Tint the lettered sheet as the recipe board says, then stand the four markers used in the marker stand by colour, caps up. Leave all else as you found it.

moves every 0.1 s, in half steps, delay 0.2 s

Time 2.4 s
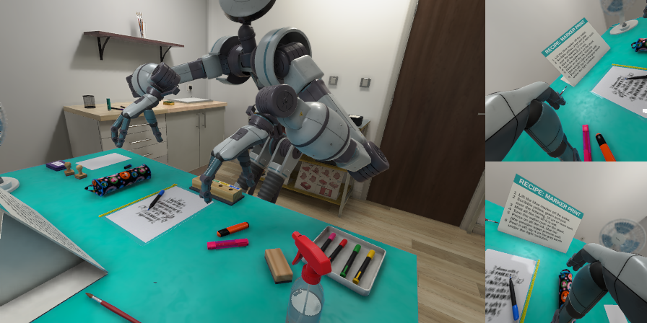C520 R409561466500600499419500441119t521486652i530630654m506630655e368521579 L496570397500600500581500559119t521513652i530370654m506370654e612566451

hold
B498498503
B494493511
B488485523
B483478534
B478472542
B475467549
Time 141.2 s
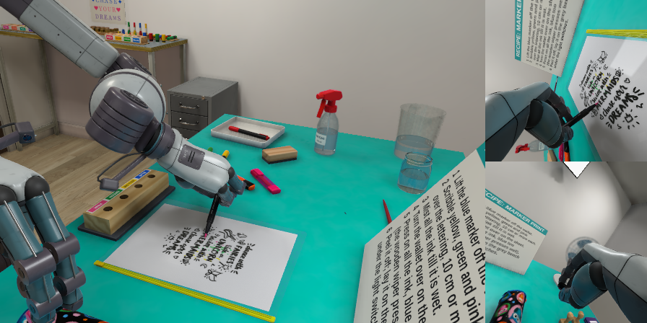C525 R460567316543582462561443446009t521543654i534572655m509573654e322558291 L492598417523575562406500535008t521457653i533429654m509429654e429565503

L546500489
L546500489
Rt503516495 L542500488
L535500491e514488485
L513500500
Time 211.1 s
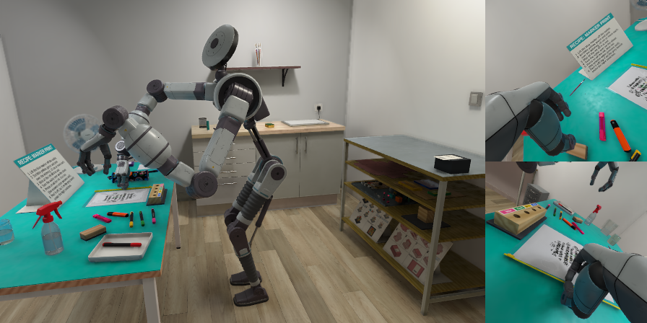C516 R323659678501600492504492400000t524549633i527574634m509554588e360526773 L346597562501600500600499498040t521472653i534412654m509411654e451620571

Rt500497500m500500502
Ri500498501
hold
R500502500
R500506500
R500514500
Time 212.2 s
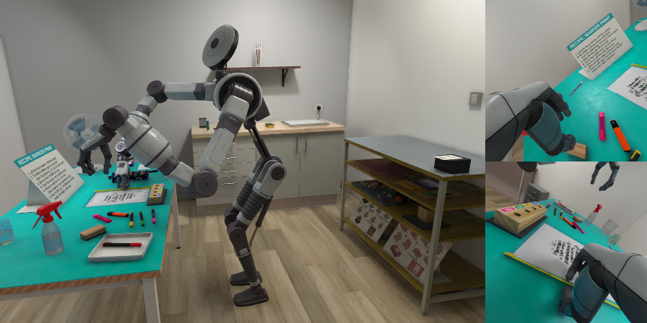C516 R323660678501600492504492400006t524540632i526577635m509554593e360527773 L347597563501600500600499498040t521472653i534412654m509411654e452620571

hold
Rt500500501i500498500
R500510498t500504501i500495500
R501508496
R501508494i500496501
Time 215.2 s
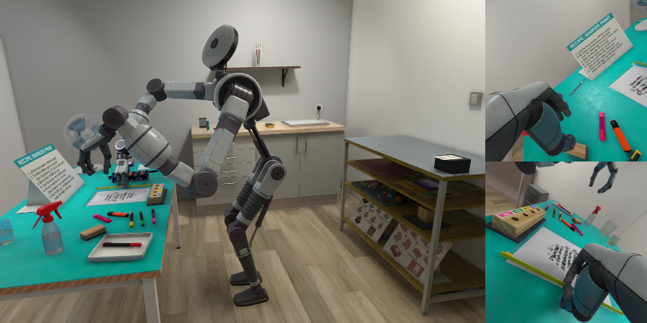C516 R323655677501600492504492400000t524546633i528563635m509556579e360522773 L346597562501600500600499498040t521472653i534412654m509411654e451620571

R500474500
R500486502e504490509
hold
hold
R498498498500498500500
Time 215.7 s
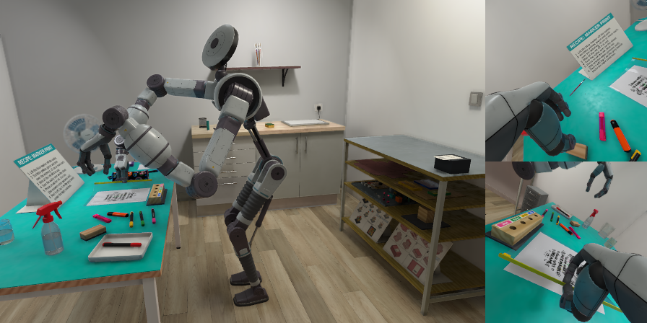C516 R323649677501600492503492400000t524546633i530563635m509556579e361518774 L347598562501600500600499498040t521472653i534412654m509411654e451620571

hold
hold
hold
hold
R502498500
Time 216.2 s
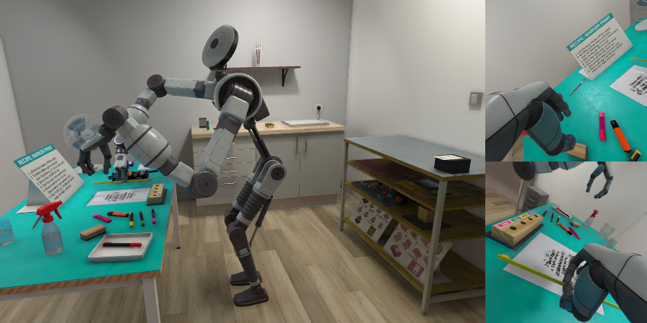C516 R323649677501600492504492400000t524546633i530563635m509556579e361518774 L346597562501600500600499498040t521472653i534412654m509411654e451620571

R501492496
R500482490
R499476486
R501470482
R502464477
R501458473
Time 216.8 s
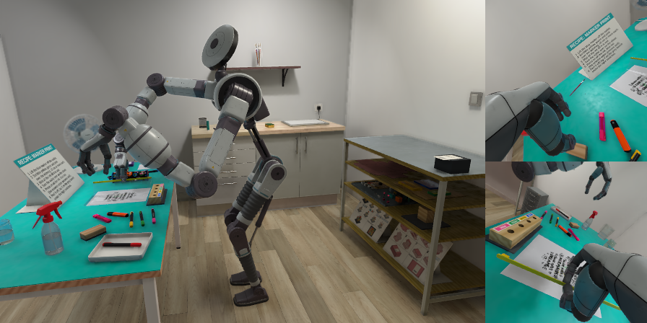C516 R323645675501600492504492400000t524546633i530563635m509556579e361514772 L346597562501600500600499498040t521472653i534412654m509411654e451620571

R501458473
R501456473
R501454473
R501454471
R501456471
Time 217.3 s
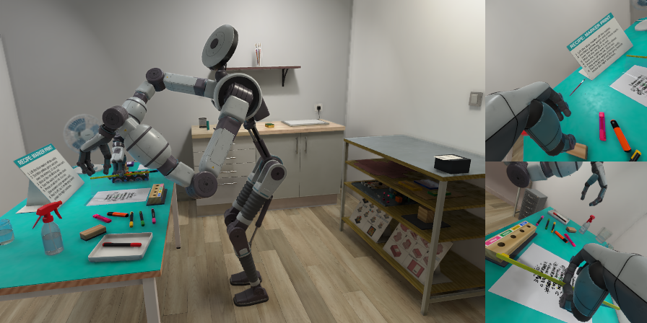C516 R323635668501600492504492400000t524546633i530563635m509556579e362505767 L346597562501600500600499498040t521472653i534412654m509411654e451620571

R503456469
R502458467
R501458463
R503460463
R503462461
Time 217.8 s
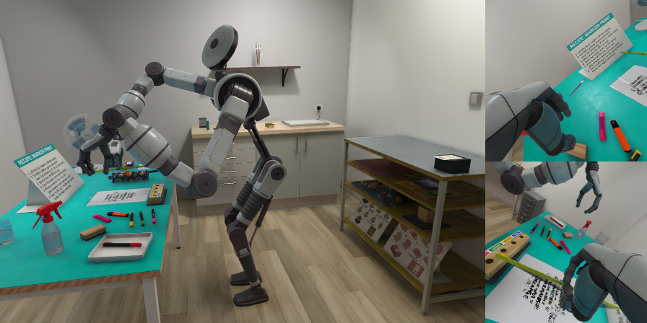C516 R324623659501600492504492400000t524546633i530563635m509556579e363497761 L346597562501600500600499498040t521472653i534412654m509411654e451620571

R503462461
R503462463
R504464465
R503466463
R504468465
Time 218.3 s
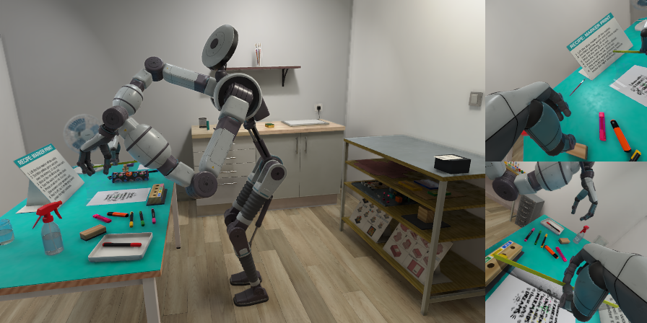C516 R325614650501600492504492400000t524546633i530563635m509556579e364490753 L346598562501600500600499498040t521472653i534412654m509411654e451620571

R503468469
R501468471e506484489
R500468478e503492495
R499468486e504490499
R501472494
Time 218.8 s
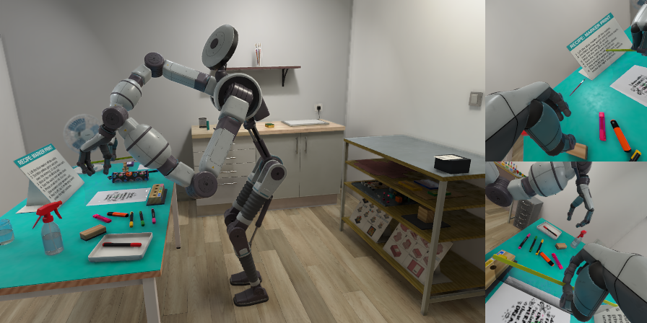C516 R326606641501600492504492400000t524546633i530563635m509556579e366485748 L346597562501600500600499498040t521472653i534412654m509411654e451620571

R499470496
R500482500
R500488500t502509496
hold
hold
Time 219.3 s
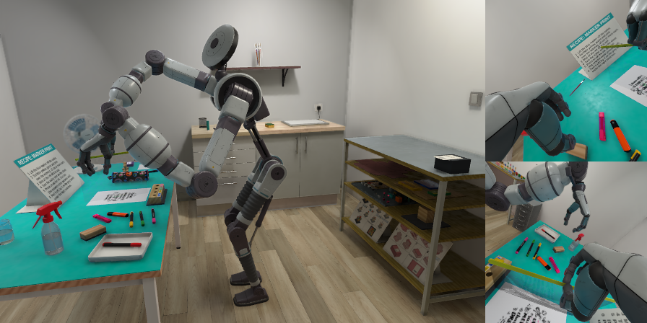C516 R326599640501600492504492400000t524546633i530563635m509556579e367482748 L347597562501600500600499498040t521472653i534412654m509411654e452620571

hold
hold
hold
hold
hold
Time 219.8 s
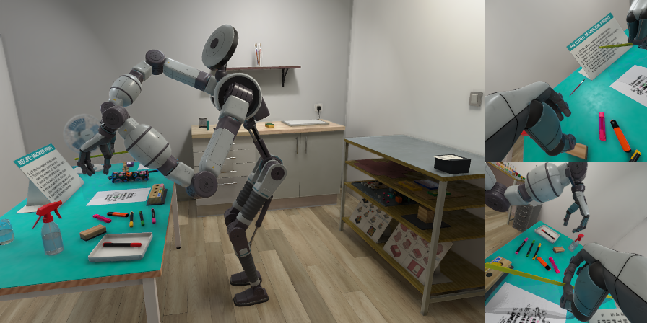C516 R326599640501600492504492400000t524546633i530563635m509556579e367482748 L346598562501600500600499498040t521472653i534412654m509411654e451620571

hold
hold
hold
hold
hold
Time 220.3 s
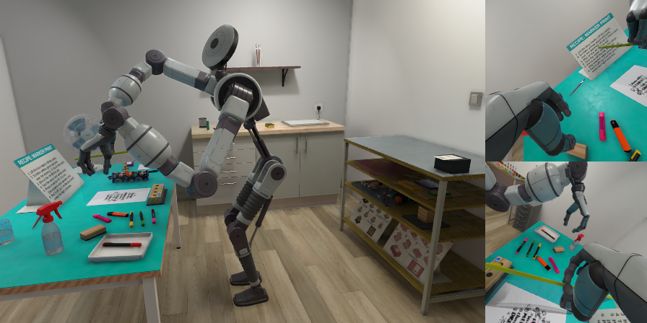C516 R326599640501600492504492400000t524546633i530563635m509556579e367482748 L346597562501600500600499498040t521472653i534412654m509411654e451620571

hold
hold
hold
hold
R499498506500502500500
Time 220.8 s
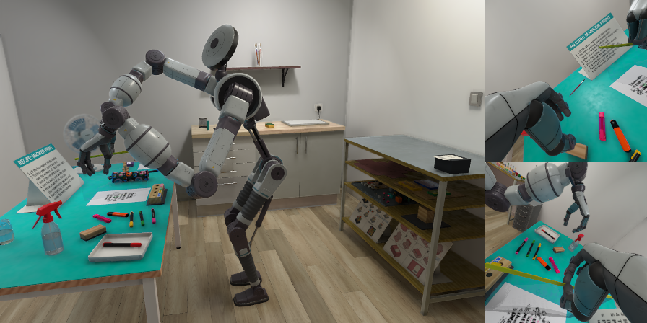C516 R326599640501600492504492400000t524546633i530563635m509556579e367482748 L346597562501600500600499498040t521472653i534412654m509411654e451620571

R497500515
R495500529500504500500
R493502542500504500500
R489502553500506500500
R488502559500506500500
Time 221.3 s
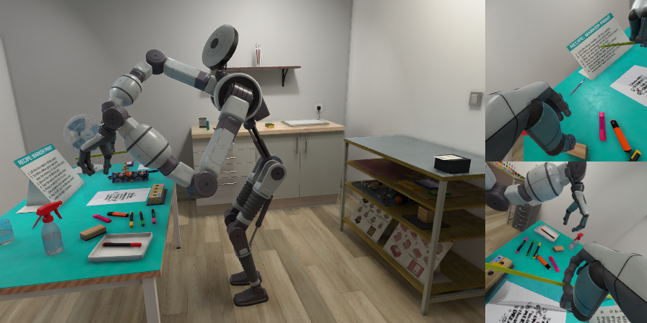C516 R325599644501600492502492400000t524546633i530563635m509556579e368481753 L346598562501600501600499498040t521472653i534412654m509411654e451620571

R489500563500506500500
R491500565500506500500e507504560
R489502563500506500500e508510566
R489502563502508500500e508514568
R489502563502508498500e509520570
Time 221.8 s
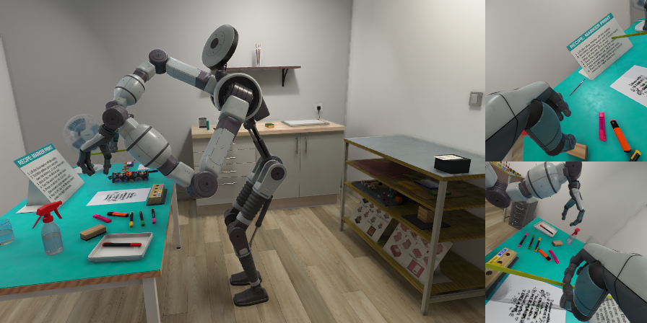C516 R322600660500600492497492400000t524546633i530563635m509556579e370482767 L346597562501600501600499498040t521472653i534412654m509411654e451620571

R487498563500506500500e510520569
R491504565500506500500e511528571
R489500563500506500500e515526570
R489502563500506500500e517528570
R489502563502506500500e519530570
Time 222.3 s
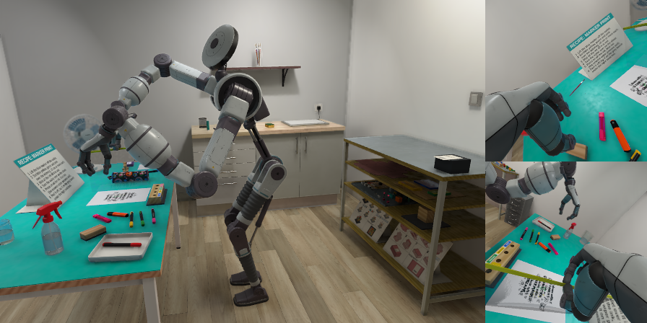C516 R319600676499600492491492401000t524546633i530563635m509556579e373488786 L346597562501600501600499498040t521472653i534412654m509411654e451620571

R490500559502506500500e519526562
R491502552500506498500e518526554
R493502538500504500500e513522540
R494500523500504500500e509514525
R500506502e499512506
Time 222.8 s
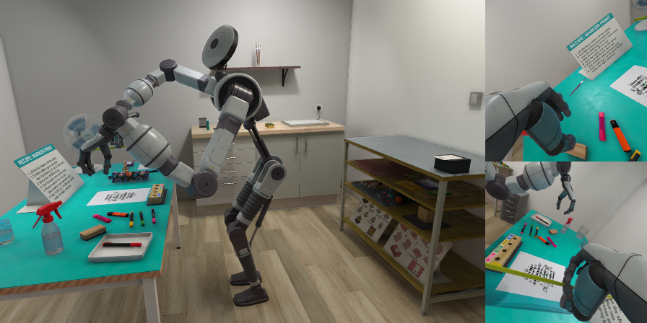C516 R316600692499600492485492401000t524546633i530563635m509556579e377495801 L346598563501600500600499498040t521472653i534412654m509411654e451620571

R503508483e493512495
R506514464e484512479
R507518450e480506467
R509516439e475500452
R510512433e476494447
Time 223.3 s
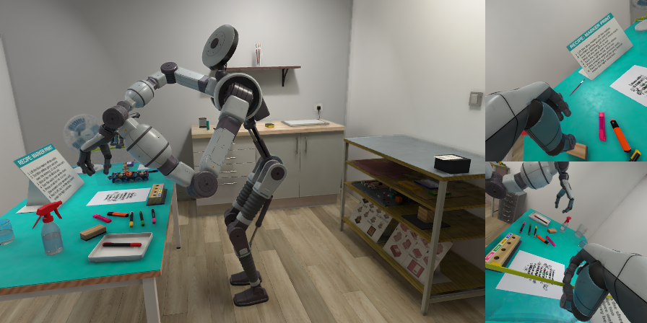C516 R317603687500600492484492402000t524547633i530563635m509556579e375498799 L346597563501600500600499498040t521472653i534412654m509411654e452620571

R512518433
R510514433
R511520435
R509522437
R509524437500500502500
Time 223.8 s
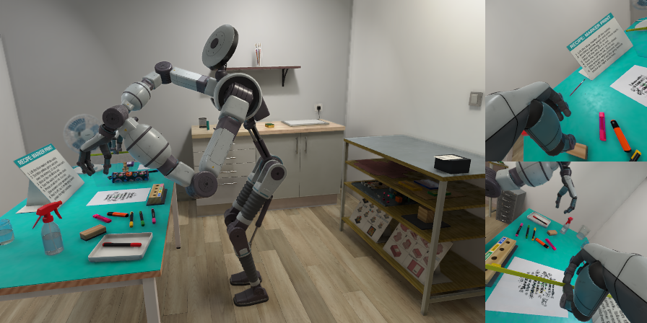C516 R320607671500600493484493402000t524547633i530563635m509556579e369497784 L346597562501600500600499498040t521472653i534412654m509411654e451620571

R509526439502500502500
R511532439504500501500
R510536441509500503500
R508540444511500504500
R508542446513500504500
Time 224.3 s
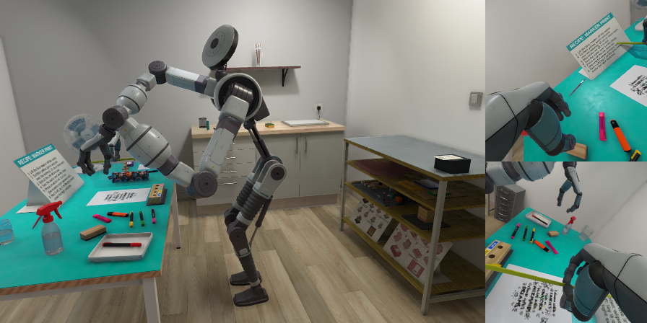C516 R322615655499600495484495401000t524547633i530563635m509556579e364496764 L346597563501600500600499498040t521472653i534412654m509411654e451620571

R509544448515500503500
R509546448515500503500
R507548450517500503500
R508552454519500505500
R508552454519500505500e513510392
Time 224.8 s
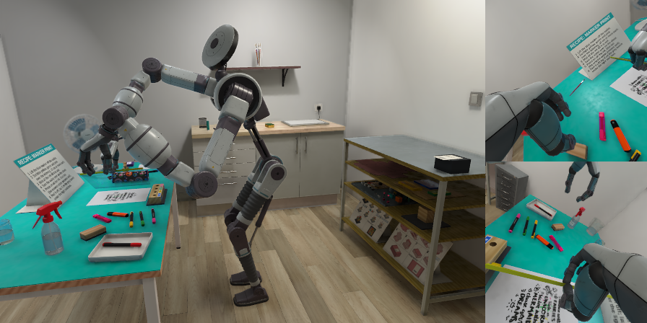C516 R324628641497600509484509402000t524547633i530563635m509556579e363494735 L346597562501600500600499498040t521472653i534412654m509411654e451620571

R508554456519500505500e506532411
R507558460519500505500e504542420
R505556460519500505500e508544421 Le498502500
R508562464521498504500e507556428
R506560464521498504500e509558437
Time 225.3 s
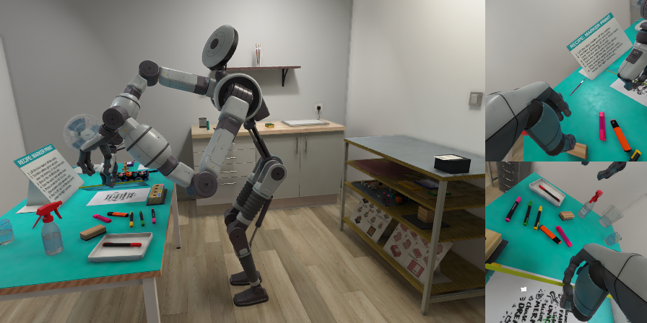C516 R326641631494597525483524404000t524547633i530563635m509556579e365503712 L346597562501600500600499498040t521472653i534412654m509411654e451620571

R505556471517500505500e508558444
R506552477515500503500e511550449
R503534485511500504500e511532457
R500520490507500503500
R499508496
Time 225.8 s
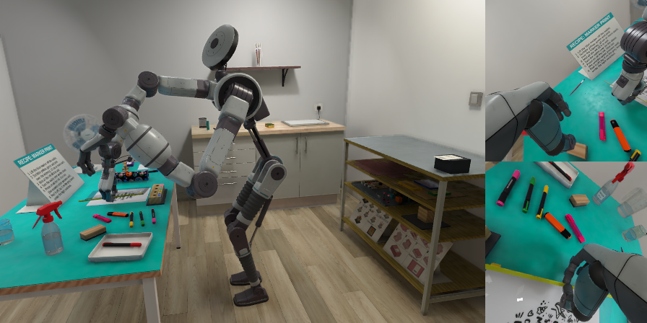C516 R327655624492591540483539409000t524547633i530563635m509556579e367516699 L346598562501600500600499498040t521472653i534412654m509411654e451620571

hold
R500500500
hold
hold
hold
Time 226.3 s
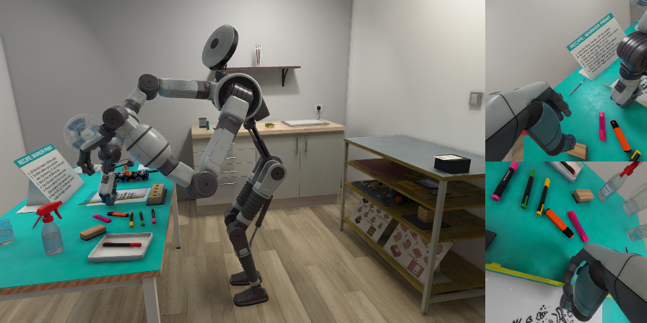C516 R327657623491590542483540410000t524547633i530563635m509556579e367518697 L346597563501600500600499498040t521472653i534412654m509411654e451620571

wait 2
Rt501508496
Rt501502498i499499497m500499504
Rt500494500i497510500m500498509
Rt501489501i497517501m500499508
Rt501489501i497517501m500500508
Rt500494500i498510500m500500507
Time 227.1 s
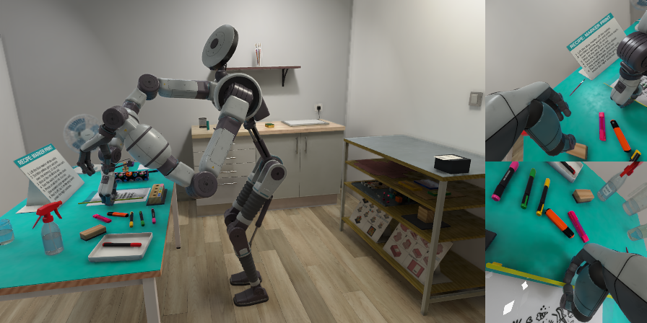C516 R327657623491590542483540410000t524544633i528568634m509554585e367517697 L346597562501600500600499498040t521472653i534412654m509411654e451620571

Rt500498500i499503500
hold
Ri500499500
R500500500494500499500
R500500500485500497500
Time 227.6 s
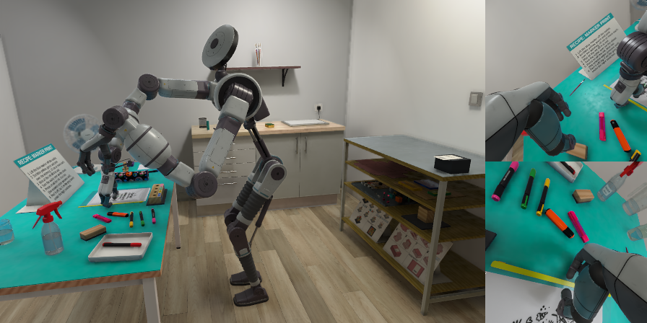C516 R327657623491590542483540410012t524535633i526581635m509554593e367517697 L346597562501600500600499498040t521472653i534412654m509411654e451620571

R500502502475500496500e473514566
R502502502466500494500
R500502502460500493500e463542608
R500504502460500493500
R502508502460500493500
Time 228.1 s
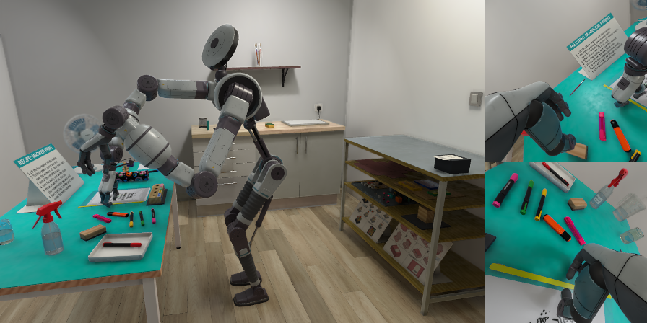C516 R327657622494597524484522404012t524535633i526581635m509554593e361522714 L346597562501600500600499498040t521472653i534412654m509411654e451620571

R501504496464500494500
R503508491473500495500
R503504481483500497500
R503502473492500499500
R505492469
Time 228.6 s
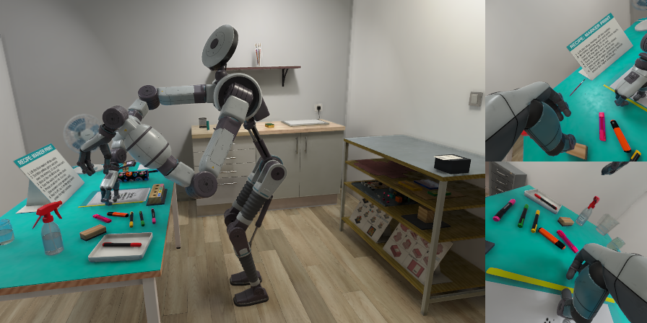C516 R328658620499600495484495401012t524535633i526581635m509554593e357538734 L346597563501600500600499498040t521472653i534412654m509411654e451620571

R506472475
R503442481
R500414490
R501406496
R502422498
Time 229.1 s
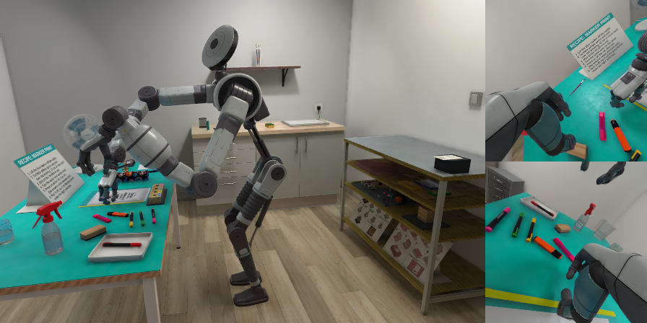C516 R328650613499600493484492402012t524535633i526581635m509554593e357529731 L346598562501600500600499498040t521472653i534412654m509411654e451620571

R500450498
R500478498500500498500
hold
R500502500
hold
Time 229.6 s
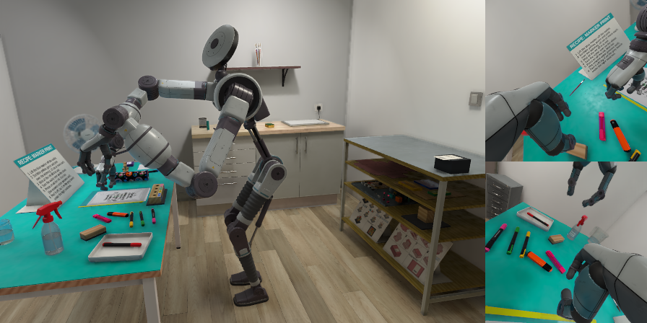C516 R329635613499600492484492402012t524535633i526581635m509554593e358520733 L347598562501600500600499498040t521472653i534412654m509411654e451620571

R500496502 L500500500500498500500t500503500i500497500m500497500
R499488506 L499506496500494500500t500507500i500493500m500494500
R498476513500502500500 L501516494500490500500t500510500i500490500m500491500
R497462529 L500528488500482500500t500511500i500489500m500490500
R492454548502504500500 L499540482498474500500t500511500i500489500m500489500
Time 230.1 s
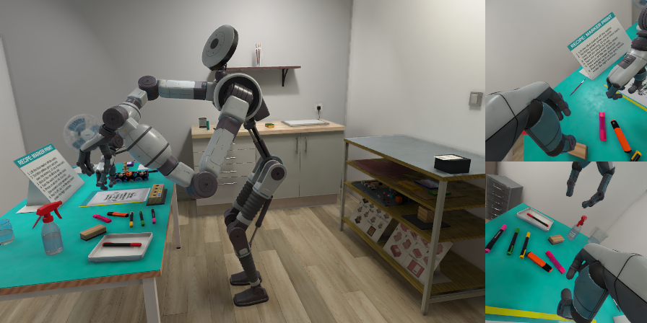C516 R328634614499600492484492402012t524535633i526581635m509554593e358518734 L346598562501600501600499501049t521476653i534407654m509407654e452621571

R491458573502506500500e504458566 L500550480498468500500t500511500i500489500m500489500
R490466589502506500500e506460580 L500556478498464500500t500512500i500489500m500489500
R486480604502506498500e509464586 L498558476498462500500t500512500i500490500m500489500
R485490610502506498500e510476590 L498560476498462500500t500512500i500490500m500489500
R485494610504508497500e512482589 L500560476498462500500t500511500i500489500m500489500
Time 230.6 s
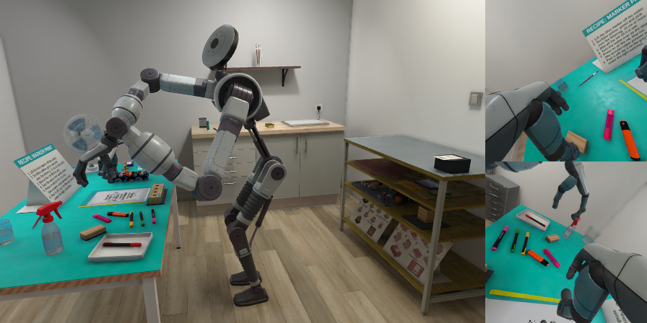C516 R327624631498600493480493402012t524535633i526581635m509554593e360506750 L346610557501600501596499527084t521494653i534389654m509390654e458626577

R488498612504508497500e515490593 L500564476498462500500
R485488608502508500500e521486594 L497558474498460500500
R488492612504508499500 L500564476498460500500
R488492612504506499500 L500564476498462498500
R487496610504506497500 L500570476498464498500
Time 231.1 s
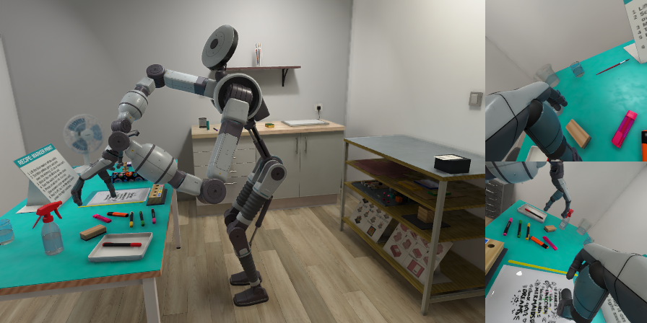C516 R323622660499600495473495404012t524535633i526581635m509554593e364501774 L346626550500600501581499559110t521507653i534377654m509377654e461633585

R485496610502508498500 L498564478498466500500
R485492610502508500500 L497554484498472500500
R486492612504508499500e541514594 L498536488498482498500
R487492610504508497500e546522595 L499522494498490500500
R487496610504508497500e546520585 L502510498498494500500
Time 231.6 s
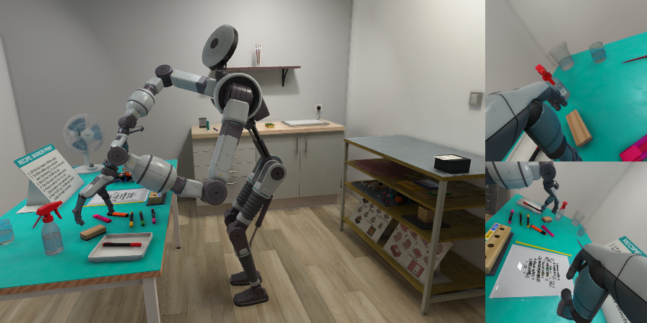C516 R319620692499600497465497406012t524535633i526581635m509554593e374503800 L345642544501600501560499580110t521507653i534377654m509377654e460636592

R485494610502508500500
R485492610502506500500
R487494606504506497500 L500502500
R489494596504506497500e549534568
R490496577502506500500e548544561 Le498502498
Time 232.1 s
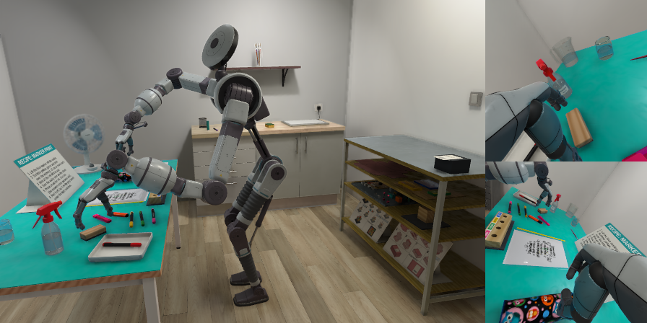C516 R316618719500600498460498408012t524535633i526581635m509554593e388509822 L346643544500600500557500582110t521507653i534377654m509377654e461637593

R494500554502504500500e534538543
R494496532e518520521
R498500513e508508509
Re503504504
R500500498
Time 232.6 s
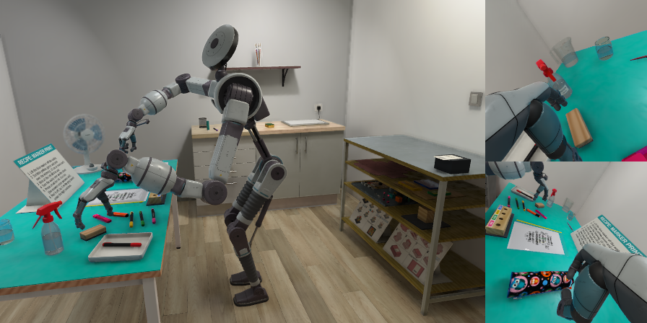C516 R314618735500600500457500410012t524535633i526581635m509554593e396516832 L346643544500600500557500582110t521507653i534377654m509377654e461637593

hold
R500498500500502500500
hold
R500500500 L496506499
L489516496
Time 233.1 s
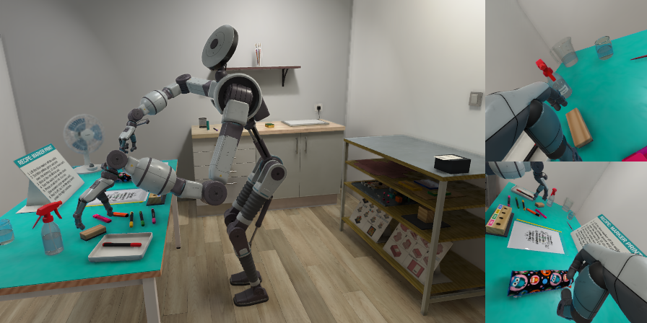C516 R314618735500600500456500410012t524535633i526581635m509554593e396516832 L346643544500600500557500582110t521507653i534377654m509377654e460637593

L483530495500498500500
L481540493
L485544495
L493540497
L500530500
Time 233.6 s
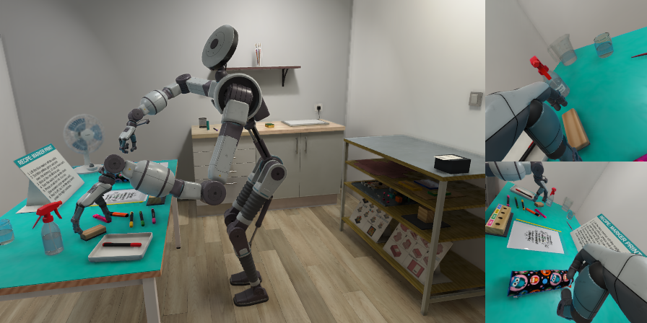C516 R314618735500600500456500410012t524535633i526581635m509554593e396516832 L342651543501600500557499582110t521507653i534377654m509377654e459637594

L500518500
L500508500
L500504500
hold
hold
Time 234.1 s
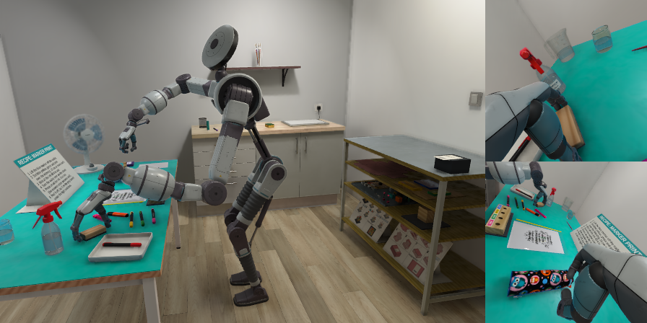C516 R314618735500600500456500410012t524535633i526581635m509554593e396516832 L342656543500600500557499582110t521507653i534377654m509377654e460638595

Li500502500m500501500
Lt501496500i500505500m500505500
Lt501492500i500508500m500508500
Lt500490500i500509500m500510500
Lt500495500m500505500
Lt500496500i500505500m500505500
Li500502500m500502500
